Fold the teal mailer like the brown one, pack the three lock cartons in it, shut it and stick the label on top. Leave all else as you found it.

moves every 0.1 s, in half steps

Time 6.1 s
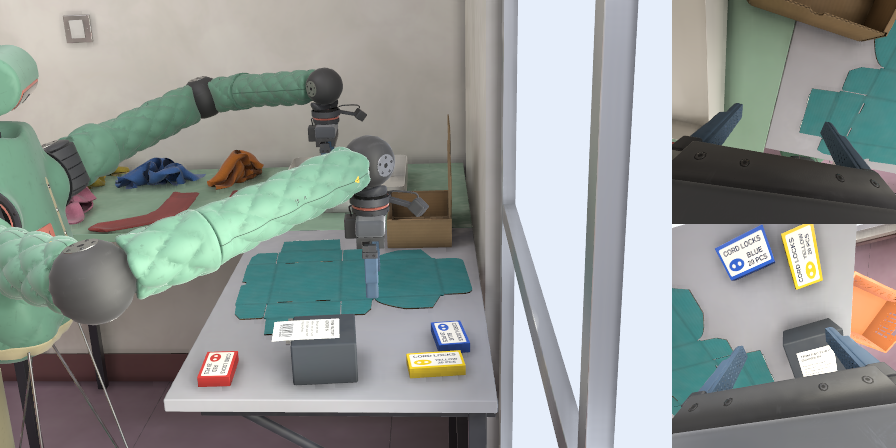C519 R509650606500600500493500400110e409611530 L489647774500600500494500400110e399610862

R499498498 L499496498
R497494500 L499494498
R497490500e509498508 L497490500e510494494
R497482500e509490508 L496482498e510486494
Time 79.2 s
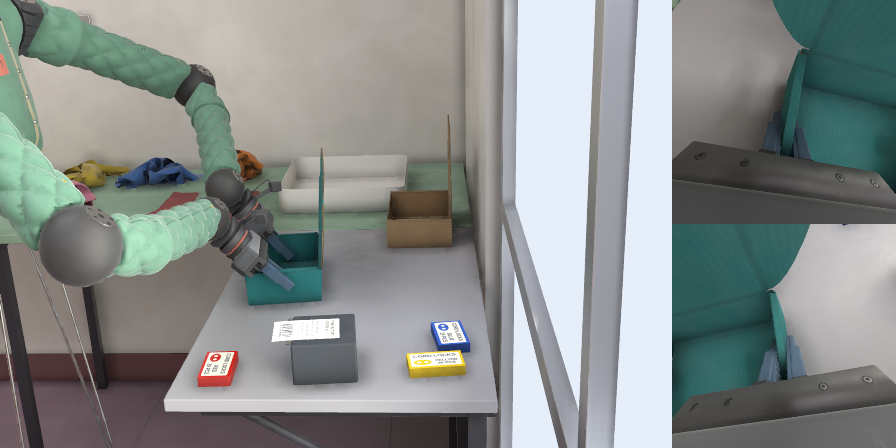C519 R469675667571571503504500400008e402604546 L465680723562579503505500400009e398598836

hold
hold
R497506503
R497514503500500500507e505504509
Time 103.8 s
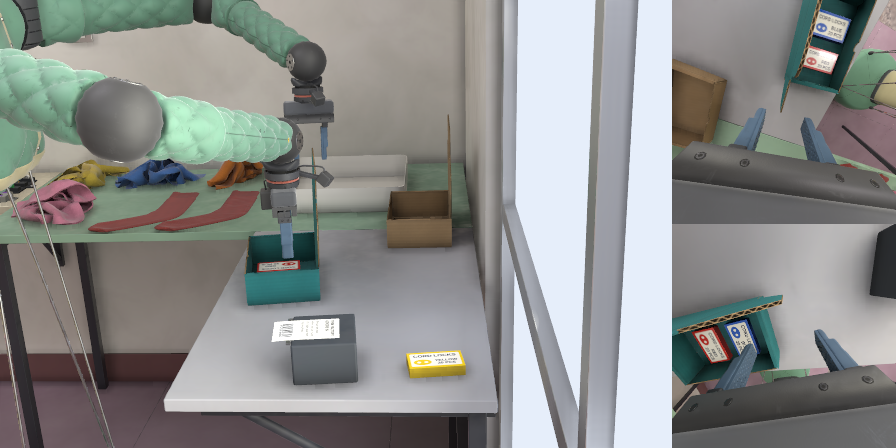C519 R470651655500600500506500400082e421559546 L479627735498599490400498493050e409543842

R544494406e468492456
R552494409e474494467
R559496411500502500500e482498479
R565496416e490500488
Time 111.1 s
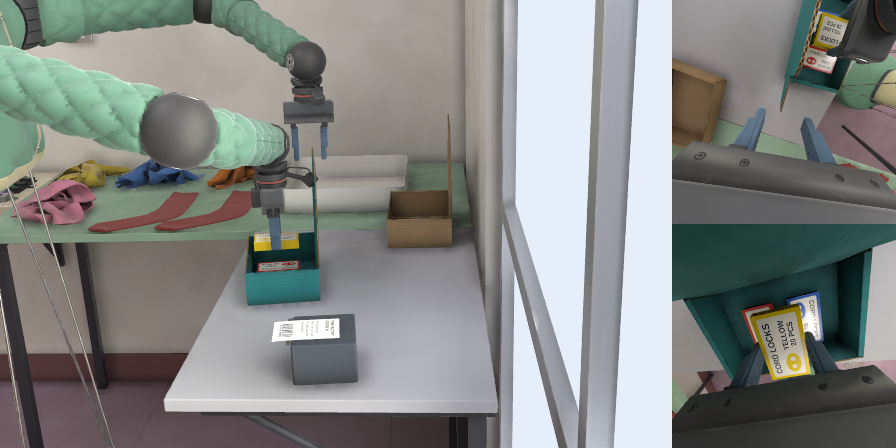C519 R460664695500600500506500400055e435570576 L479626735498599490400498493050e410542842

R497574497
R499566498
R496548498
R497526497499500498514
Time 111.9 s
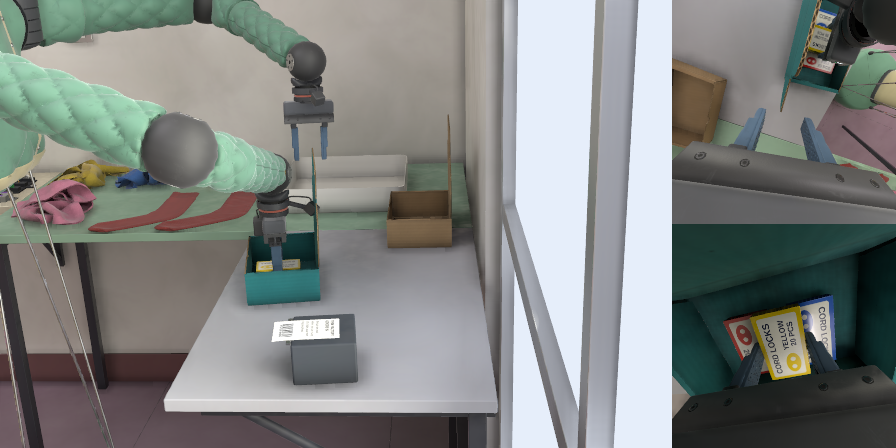C519 R460678695500600499506499400067e434578579 L479627735498599490400498493050e410542842

hold
R497494497
R497478497
R497460500
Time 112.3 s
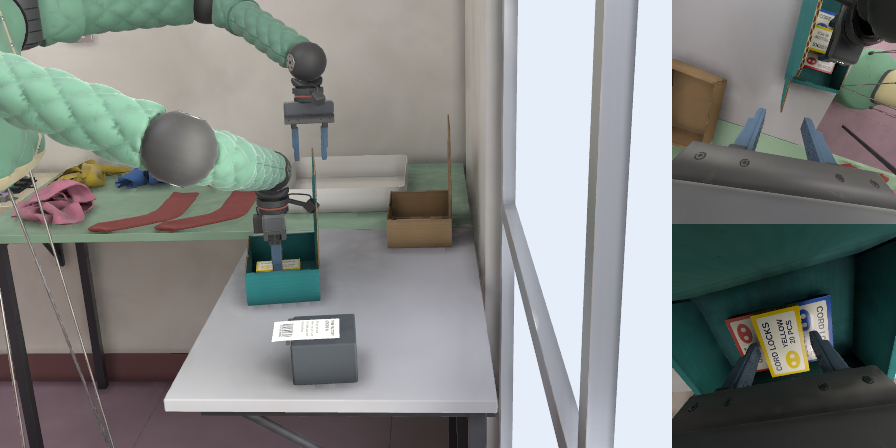C519 R460676695500600499506499400069e434578579 L479627735498599490400497493050e410542842

R497444500e507474499
R499434498502496499500e507468496
R499432498502484499500e506464492
R497436497503470500481e506464495
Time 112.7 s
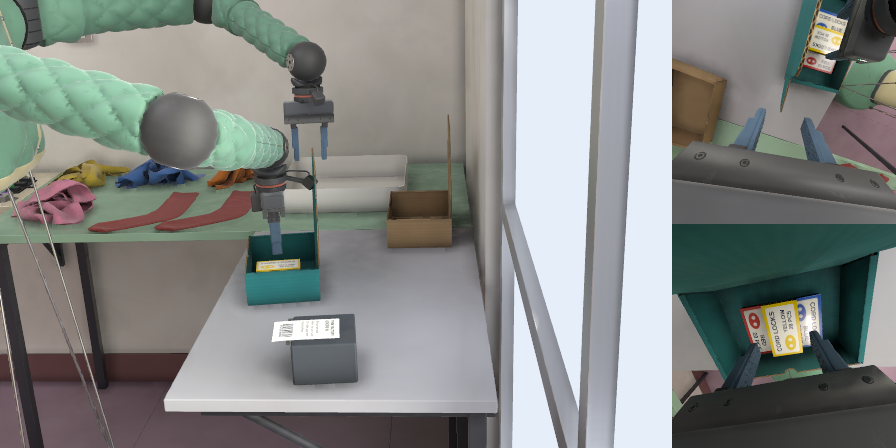C519 R460664695501600500511500401069e435570576 L479627735498599490400498493050e410542842

R497436490503464500500
R496436483502464499500
R494440474502464499500
R496444467502464499500
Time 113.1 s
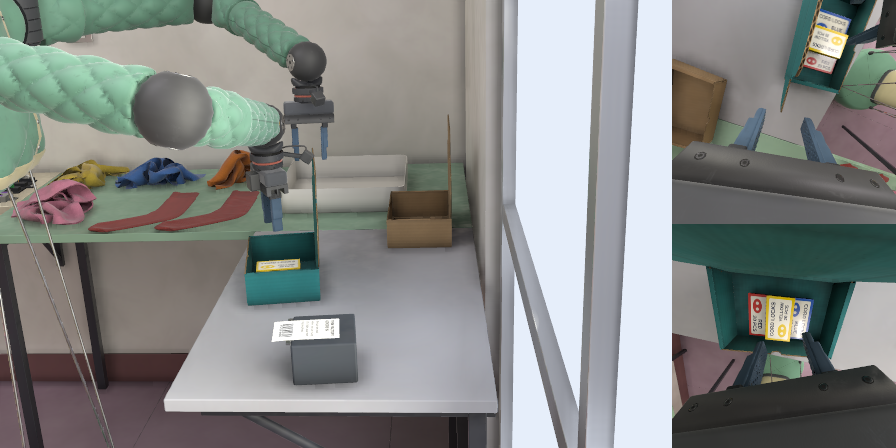C519 R459649691501600502540502408050e434561571 L479627735498599490400497493050e410542842

R492450457502462499500
R493454451503462497500e483468455
R493462445504464499500e478474453
R494466443503464500500e476474450
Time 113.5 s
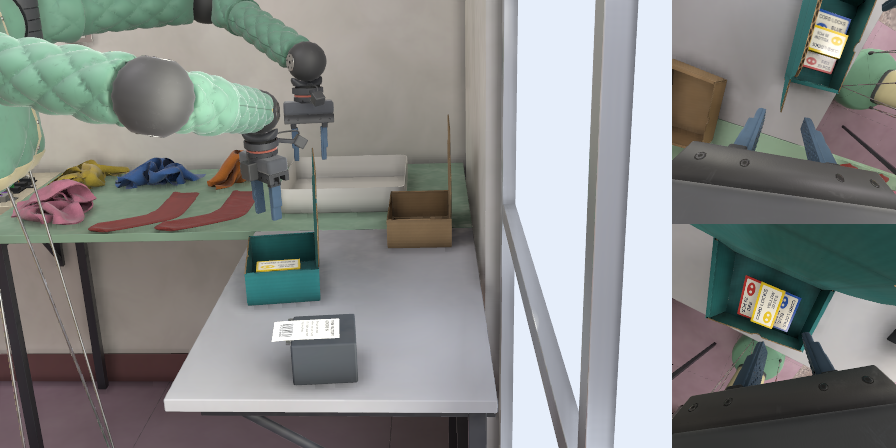C519 R458640680502600505564503423050e430554560 L479627735498599490400498493050e410542842

R495468441502462499500
R498466442502462499500
R503466445502464499500
R510464447502464499500
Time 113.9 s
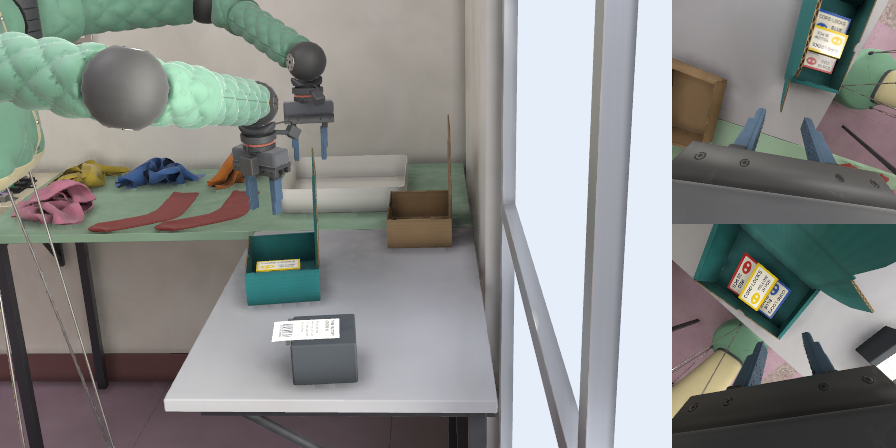C519 R459634669501600507583503444050e423548549 L479627735498599490400498493050e409542842

R518462450502462499500
R528460456502462499500
R536464462502464499500
R544466468503464497500e495486494
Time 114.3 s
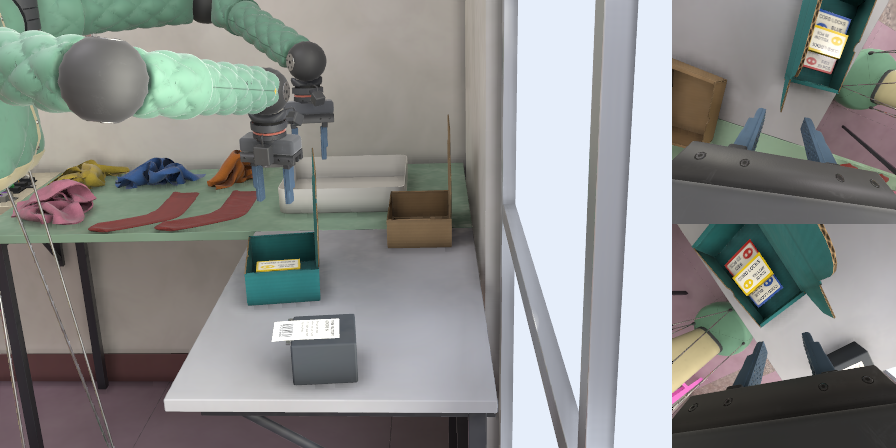C519 R466626660500600508595503469050e418544541 L479627735498599490400498493050e409542842

R550476476503462497500e503490503
R557488484502462499500e510500512
R556502492502462499500e519514526
R551504499502466499500e522508529
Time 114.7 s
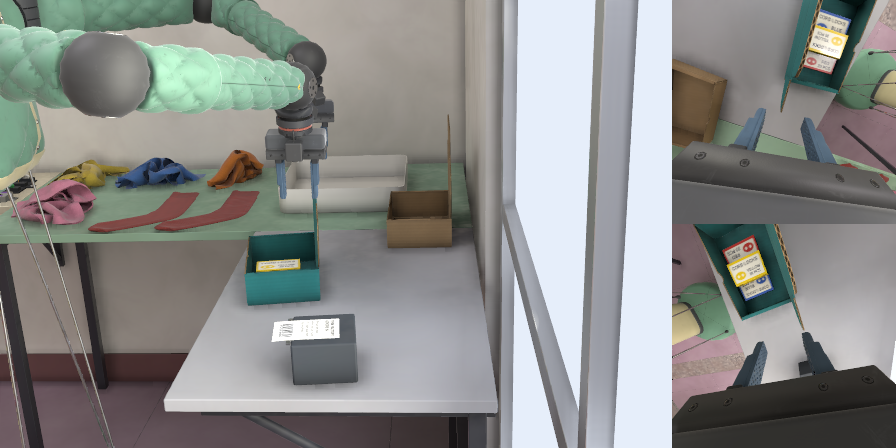C519 R477624657498600510600502493050e419542542 L479626735498599490400498493050e410542842

R540508501502480499500
R530504501
R516500500
hold
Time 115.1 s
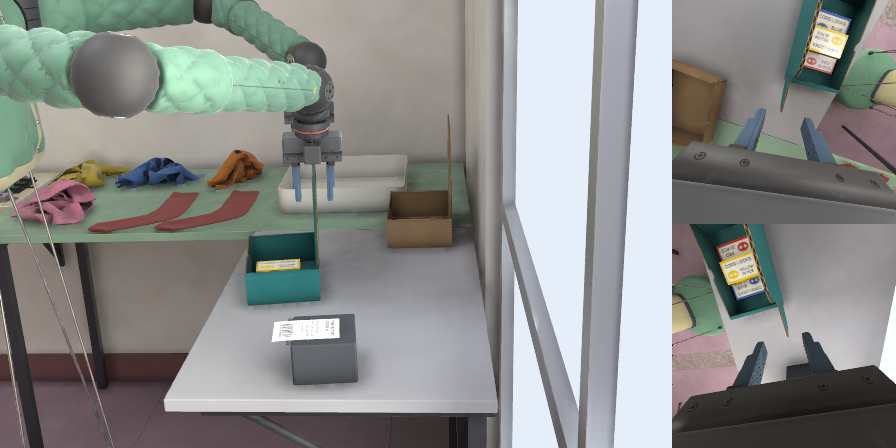C519 R484626657498599510600502502050e421543545 L479627735498599490400498493050e409542842

hold
hold
hold
R501540504500494500500 L499538493500502500500
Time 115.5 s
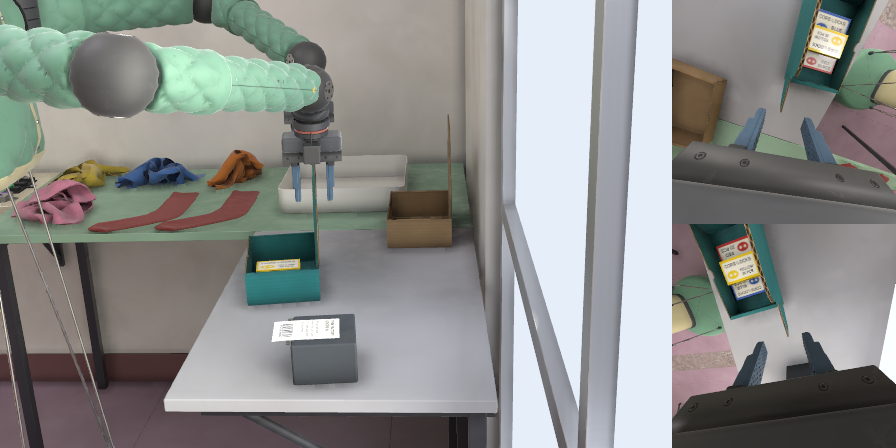C519 R484626657498599510600502502050e421543545 L479626735498599490400498493050e409542842

R501578510500490500500 L499574490500506500500
R501582510e516548528 L499578490e522540476
R500556506e514530522 L499554493e516524481
R496526501 L496524495
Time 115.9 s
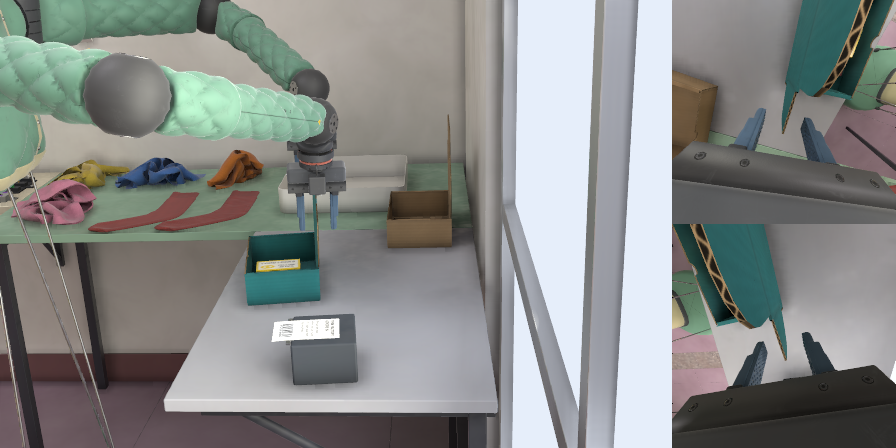C519 R484642659497599510600502506050e423551549 L480642734498599490400497495050e412549839

L493504498
R496494498
R499496498500500500460 L496496498500500497460
R499498498500500500460 L499498498500500500460
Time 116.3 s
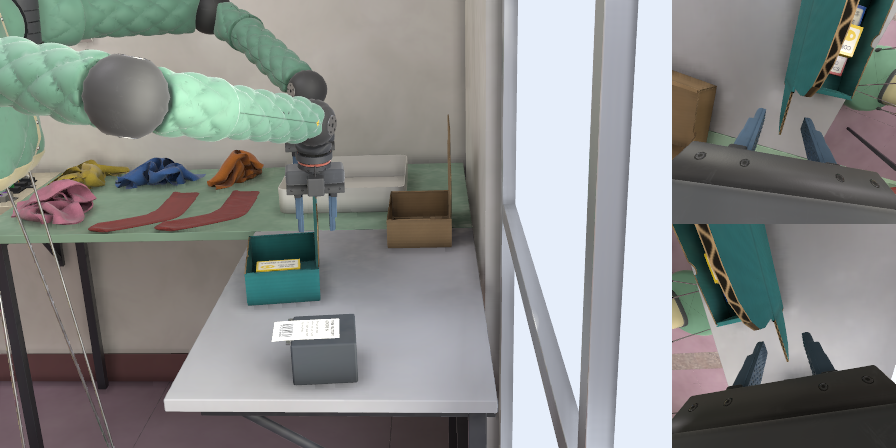C519 R484642659497599510600502506050e423551549 L479642733499599490400498495050e412549839

R499498498500500500460 L502500499500500500460
R499498498500500500464 L502498499500500500470
hold
hold
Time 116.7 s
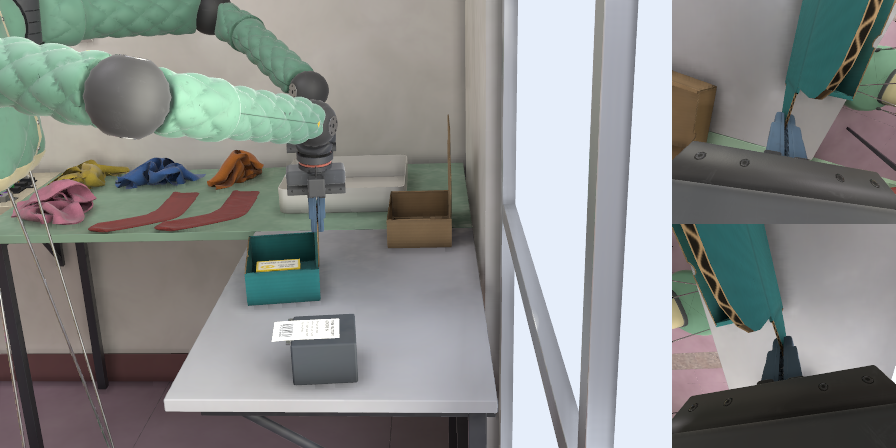C519 R484643659497599510600502506002e423551549 L480643733498599490400498495002e412549839

hold
hold
R496498498502502499500 L496496498500498500500
R492498499500514497500 L490496498502484499500
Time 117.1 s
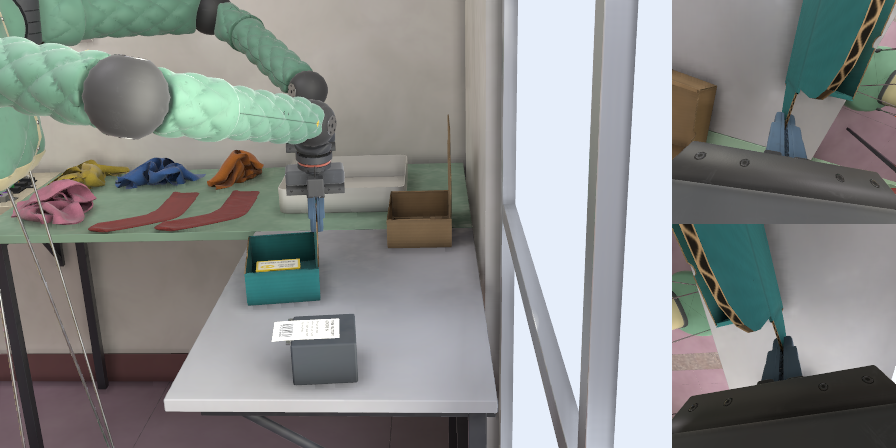C519 R484643659498599510600502504002e423551549 L479642733499599490400498493002e412549839

R486498499500530497500 L483496496500470497500
R482496500500536497500 L481496495500464497500
R479496500500538497500 L479496494500462497500
R480498501502538496500 L482496494500462497500
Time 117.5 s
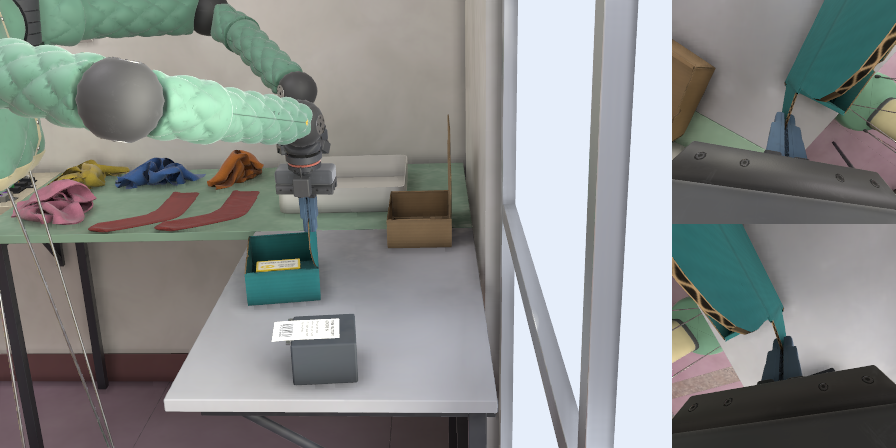C519 R480642659503599510598499478002e422552546 L476642733504599491406501467002e410550841

R481498503502538496500e501506502 L481498493500462497500e505504493
R483498504500536497500e503502503 L482498491500462497500
R483498504500536497500e504510507 L484498490499462498500
R483500504503538497500e502514506 L484498490499462498500
